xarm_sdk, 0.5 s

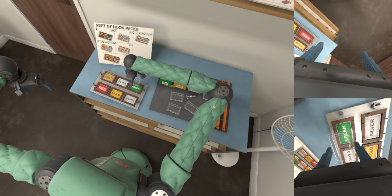R 695 14 101, 0 0 -100, -98 20 0, 65. L 445 470 291, 0 0 -100, -34 94 0, 110. Base. Camera 214 -148 1000, 37 5 -93, 17 -99 2
right.set_servo_cartesian([694.7, 14.1, 100.6, -180.0, -0.1, -101.8])
right.set_gripper_position(504)
left.set_servo_cartesian([445.2, 470.3, 290.6, -179.9, 0.0, -160.3])
left.set_gripper_position(850)
base.move(0.0, 0.0, 0.0)

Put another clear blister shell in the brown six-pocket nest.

right.set_servo_cartesian([703.8, 107.9, 87.3, -179.8, -0.1, -102.5])
right.set_gripper_position(481)
left.set_servo_cartesian([445.0, 470.9, 290.5, -179.9, 0.1, -160.3])
